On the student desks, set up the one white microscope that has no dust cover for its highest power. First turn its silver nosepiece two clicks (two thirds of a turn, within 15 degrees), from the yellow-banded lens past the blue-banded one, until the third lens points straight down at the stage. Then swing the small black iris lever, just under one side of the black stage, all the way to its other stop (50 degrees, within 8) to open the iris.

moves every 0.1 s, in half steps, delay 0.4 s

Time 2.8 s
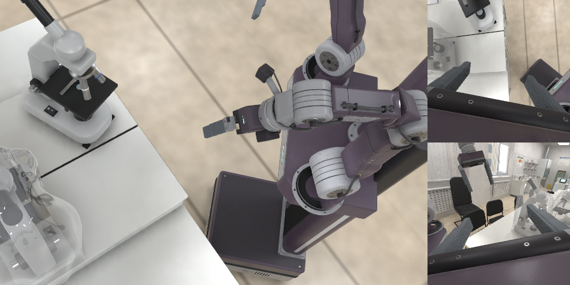C563 R549729455471511405408469525110e611700477 L546733372467591524591524533110e627694365

hold
L478510509510498502500
L441526525524498502495
R500498498 L415536535534498503500
L407540538538496506489
L409540538538494506500
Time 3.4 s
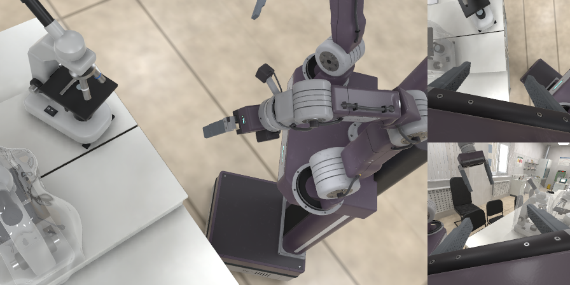C563 R549729455471511405408469525110e611700477 L546733372467591524591524533110e627694365

L411538538538494506492
L411536536538492506500
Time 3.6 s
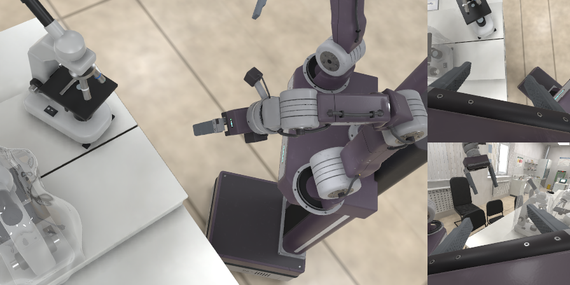C563 R550729455471511405408469525110e611700477 L538737376466588534591521537105e623693364

L411536536539492508491
L411536536539492508500
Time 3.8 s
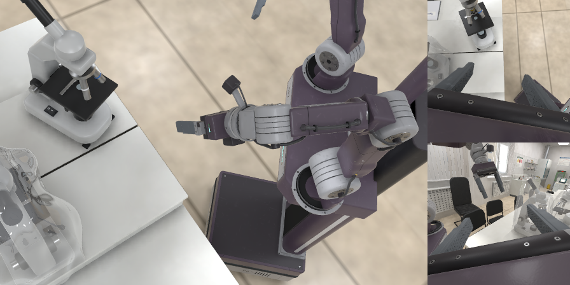C563 R549729455471511405408470525110e612700477 L528741380464582545590517541097e616693363

L411538536537490508494
L409538538537490508500
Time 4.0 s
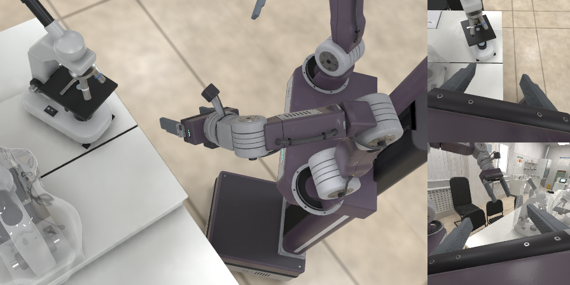C563 R549729454471511405408470525110e611700477 L519746384463575554589512544089e608694361

L411536538537490508500
L411536538537490508500
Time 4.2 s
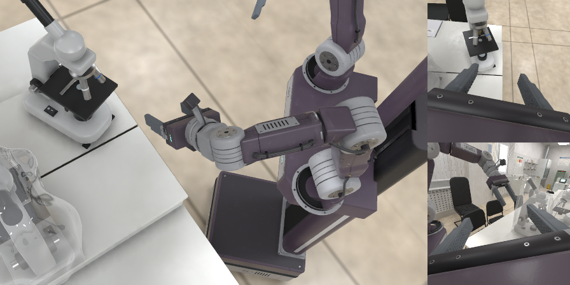C563 R549729455471511405408469525110e612700477 L509750388460566563587507548080e600695359

L411536538537488508500
L418534542531488507500
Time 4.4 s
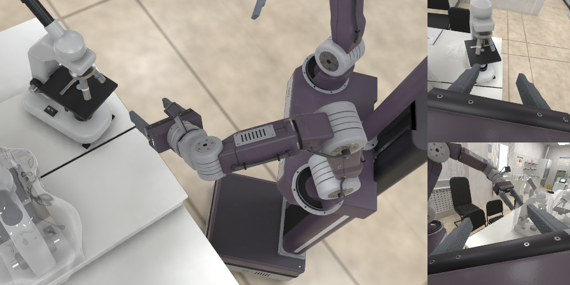C563 R549729454471511405408470525110e612700477 L500754392457557570586502551074e592698358

L430530544523490506500
L456520534515494506500
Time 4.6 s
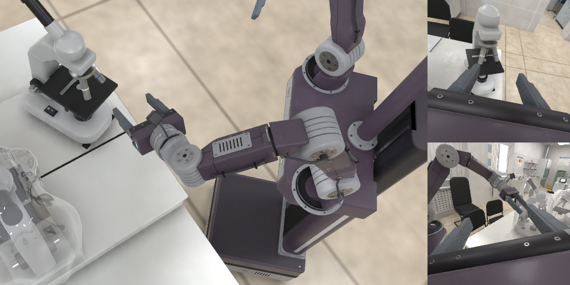C563 R549729455471511405408470525110e612700477 L490758397454546575584497554074e583703356

L481508515
hold
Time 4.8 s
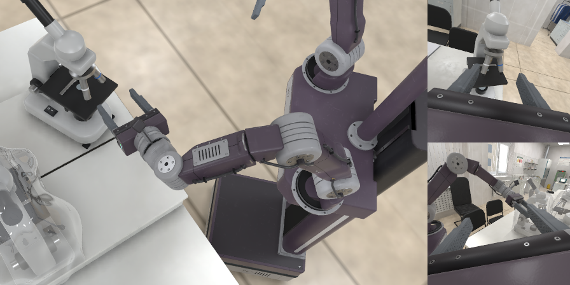C563 R549729454471511405408470525110e612700477 L480762401450536579582491556074e574709356

L504496499500498500500
hold
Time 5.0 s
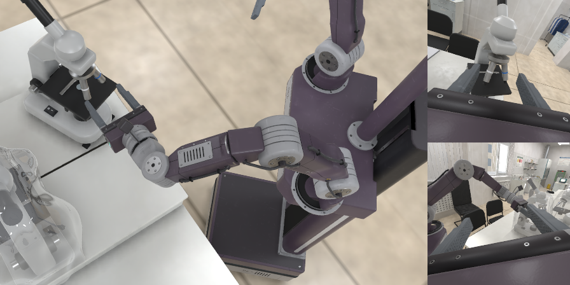C563 R549729454471511405408470525110e612700477 L474766406448529580581488557074e567715357

L502498500
L492502513
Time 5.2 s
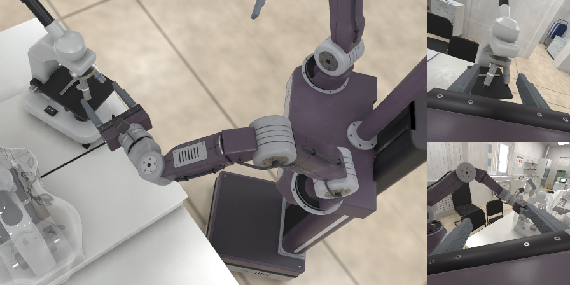C563 R549729455471511405408470525110e612700477 L472766407447527580581489558074e565717358

L481510533
L474514547
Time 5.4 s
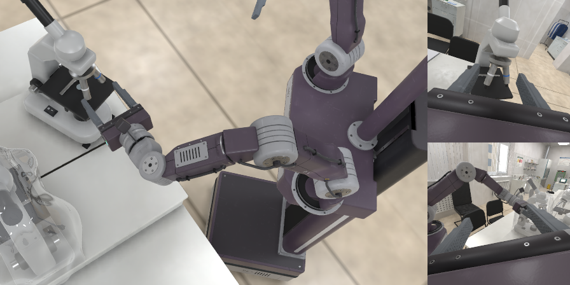C563 R549729454471511405408469525110e612700477 L473766406446527580580489558074e565717358

L472516550500498500500
L469514554
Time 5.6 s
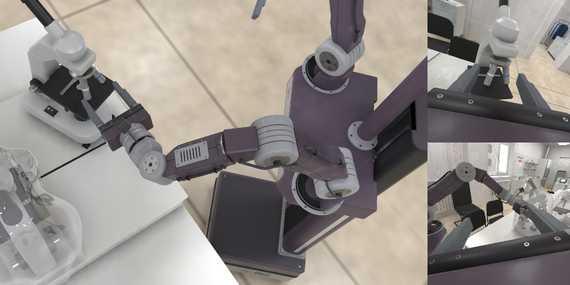C563 R549729455471511405408470525110e612700477 L472766407446528580580489558074e565717358

L465516557502498502500
L464516549
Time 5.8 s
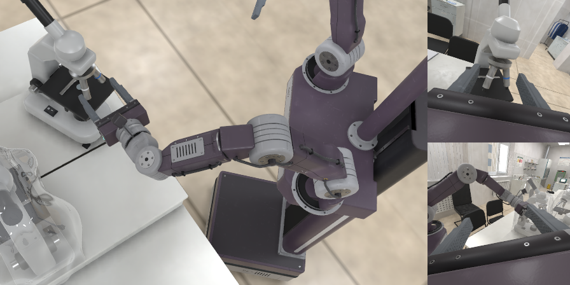C563 R549729454471511405408470525110e612700477 L470768411446528580581488558074e563718359

L464514533
L470510526
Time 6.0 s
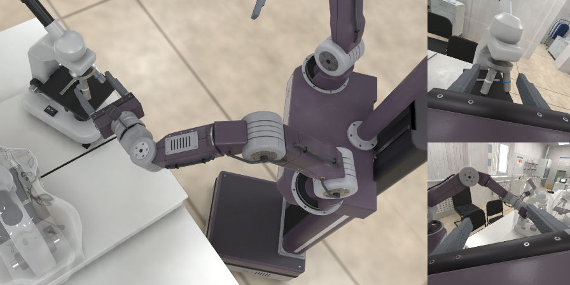C563 R549729455471511405408470525110e612700477 L466769417446528579580488558074e561721362

L473510530
L472510534
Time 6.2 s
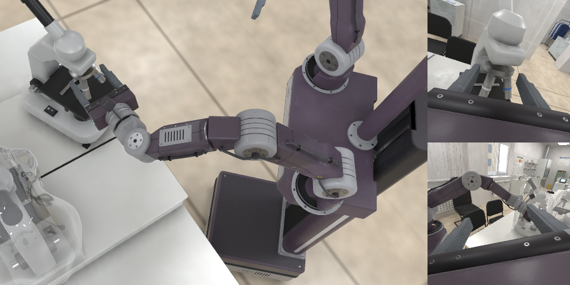C563 R549729455471511405408470525110e612700477 L462772423446527580580489558074e558725365

L470512534
L485508530500498500500
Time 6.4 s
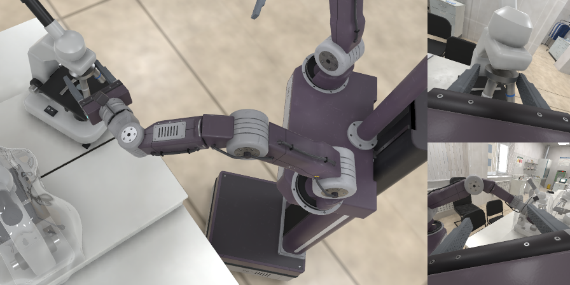C563 R549729455471511405408470525110e612700477 L459773426446527580580488558075e555730367

R500500498 L507502521
L524492504
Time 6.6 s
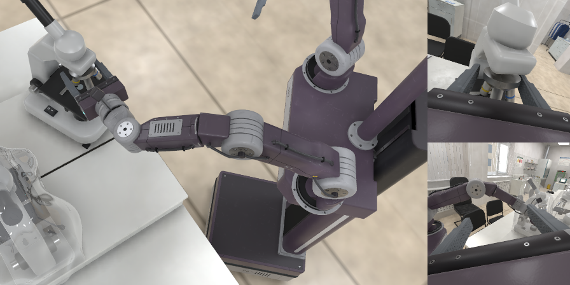C563 R549729455471511405408469525110e612700477 L456774430446527580580489558075e553734369

L532486479
L532482463
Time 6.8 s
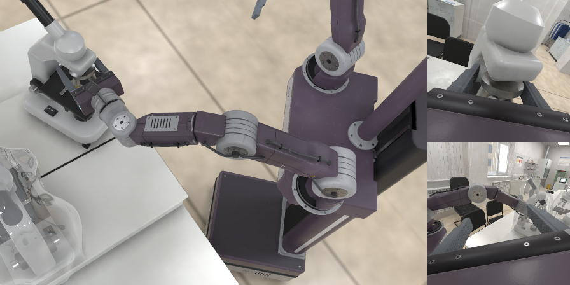C563 R549729455471511405408470525110e612700477 L453775434446527580580489559075e551739371

L535482461
L519488467
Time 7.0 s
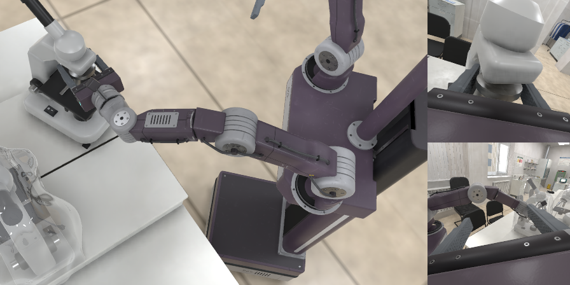C563 R548729455471511405408470525110e611700477 L454776436445527579580488559074e552739373

L498496477
L481504495
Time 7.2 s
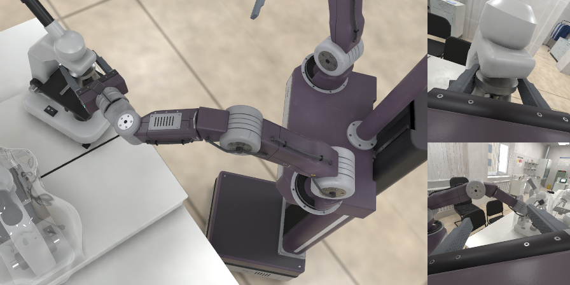C563 R549729455471511405408470525110e612700477 L457775433445527579580488559075e554734372

L473510518
L473512532
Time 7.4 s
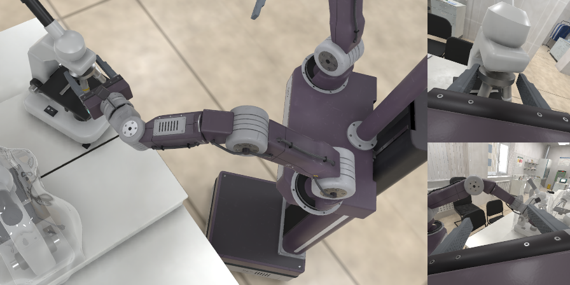C563 R549729454471511405408470525110e612700477 L459773430445527579580489560075e556730370

L472514534
L485508530
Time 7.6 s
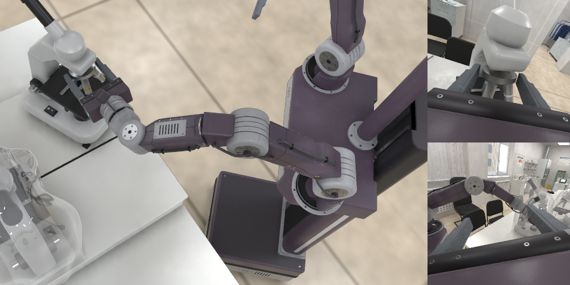C563 R549729455471511405408469525110e612700477 L459773427445527579580489559074e555730368

L507502521
L524492504
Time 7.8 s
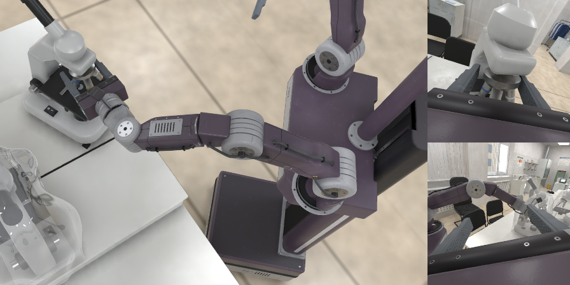C563 R549729455471511405408469525110e612700477 L456774430446527580580489559075e553734369

L532486479
L532482465
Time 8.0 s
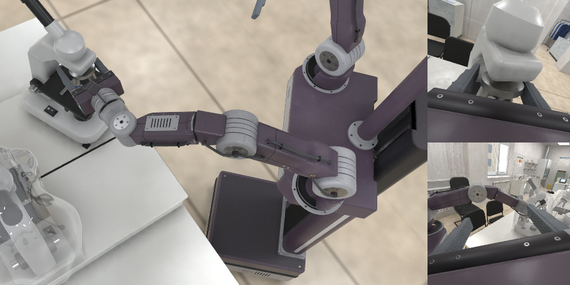C563 R549729455471511405408470525110e611700477 L454775433446527579580489559075e551739371

L533482461
R504498499 L523486467
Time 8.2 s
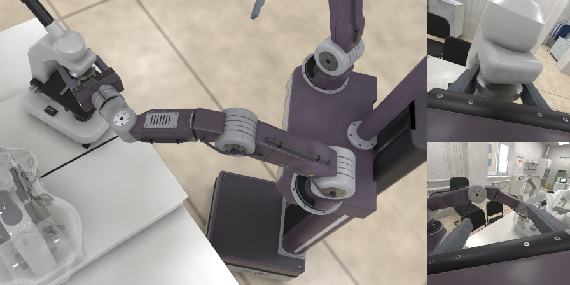C563 R548729455471511405408470525110e611700477 L454776436445527579580488559074e552739373

L510492477
L503498484
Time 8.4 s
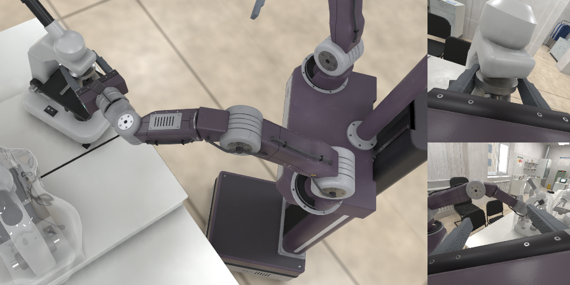C563 R549729455471511405408470525110e612700477 L457775433445527579580488559075e554734372

L499500492
hold
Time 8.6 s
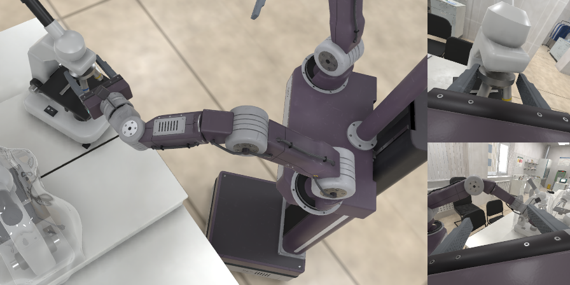C563 R549729455471511405408470525110e612700477 L459773429445527579580488559075e555730370

hold
hold
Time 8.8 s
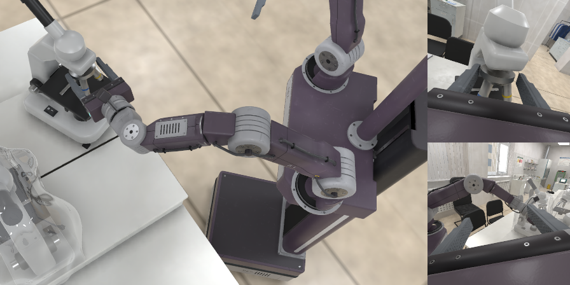C563 R549729455471511405408469525110e612700477 L460772427445527579580489559074e556729368

hold
R504498499 L504496499
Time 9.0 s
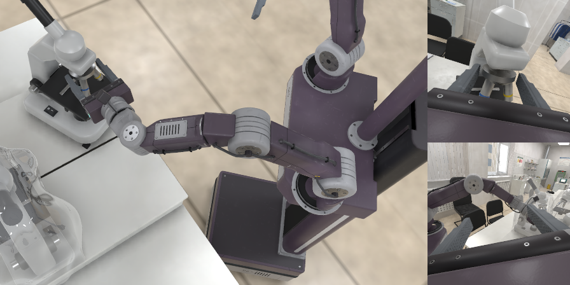C563 R549729455471511405408470525110e612700477 L460773427445527579580489559074e556729368

L504494499
L504496499
hold
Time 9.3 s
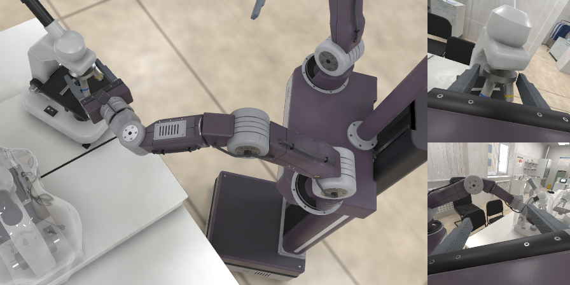C563 R549729455471511405408470525110e612700477 L460773427445527579580489559074e556729368

hold
hold
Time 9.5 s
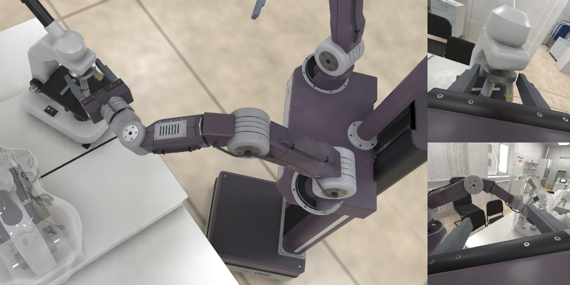C563 R549729455471511405408470525110e612700477 L460773427445527579580489559074e556729368

L518490477
L532488454
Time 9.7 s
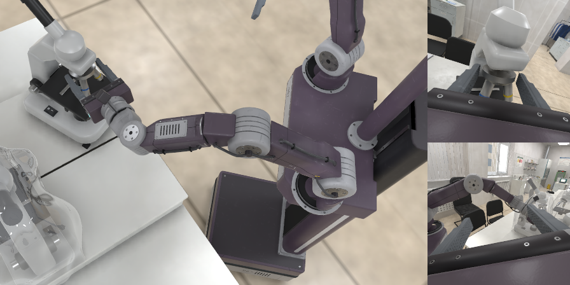C563 R549729455471511405408470525110e612700477 L460772426445527579580489559074e556729368

L538502439494504501500
L536526437488510502518
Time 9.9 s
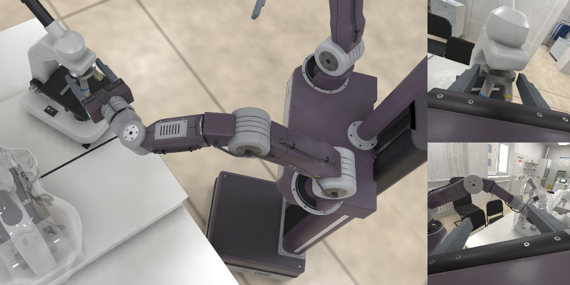C563 R549729455471511405408470525110e612700477 L460772426445527579580489559074e556729368

L521556447483514503500
L506580460481514505536
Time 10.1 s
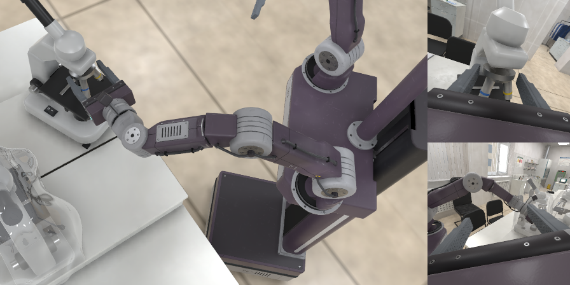C563 R549729455471511405408470525110e612700477 L462771423445527579580489559074e557727367

L497588469480514509500
L496588473480512511500
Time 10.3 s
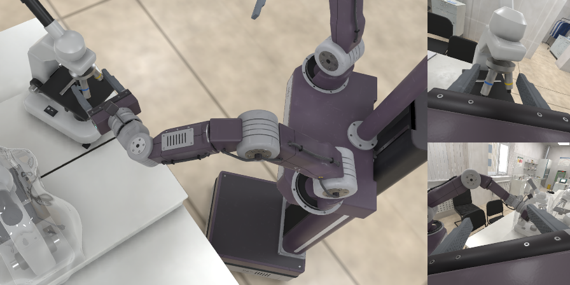C563 R549729455471511405408470525110e612700477 L465772419446528579580490559074e559724364

L497582483482510509500
L495570491487508508500
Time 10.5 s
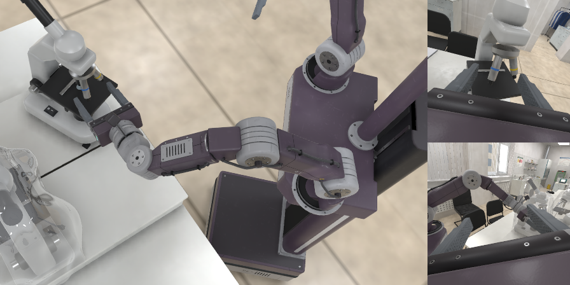C563 R549729454471511405408469525110e612700477 L467779412450533580584496555095e558725361

L497542495493506505500
L500514498
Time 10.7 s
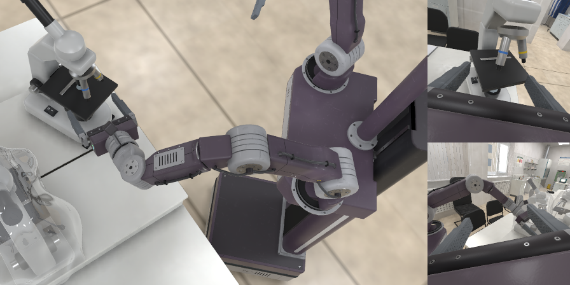C563 R549729455471511405408470525110e611700477 L467787410452536580586501551110e555731359

hold
hold
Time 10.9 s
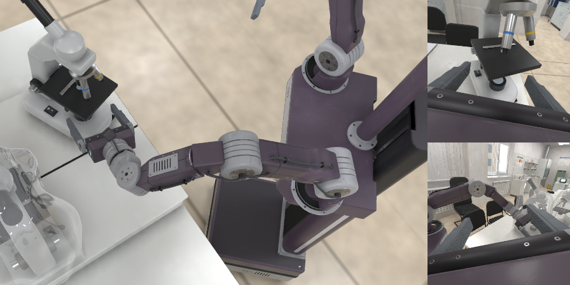C563 R549729454471511405408470525110e612700477 L466798408454540579588508547110e552736358

L491508521
L477520541
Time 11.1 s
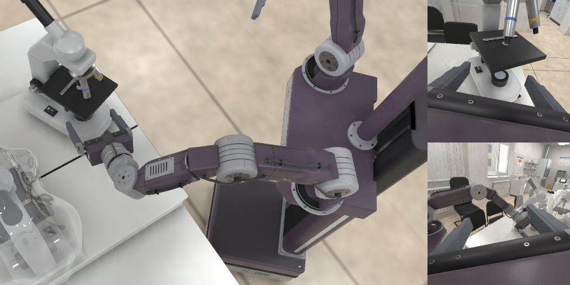C563 R549729455471511405408470525110e612700477 L465802407455541580589510545110e551741358

L474526551
L474524551
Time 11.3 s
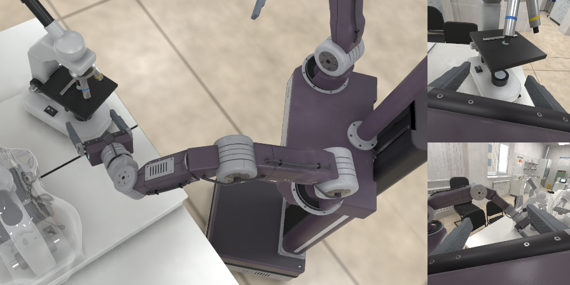C563 R549729455471511405408470525110e612700477 L465802407455541579589510545110e551741358

L474522551
L477520545
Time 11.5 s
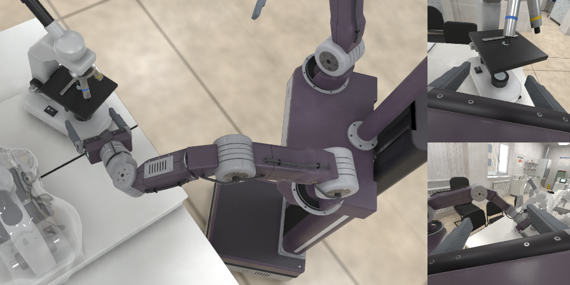C563 R549729454471511405408469525110e612700477 L464803410455541579589510545110e550742358

L496514528
L515504510504500503500
